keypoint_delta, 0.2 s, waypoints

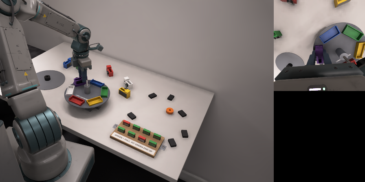R -201 662 940, 0 100 0, 54 0 -84, 23. Camera 759, 5 61 79, 100 -8 0

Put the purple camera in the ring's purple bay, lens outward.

R500501500493500510506500490
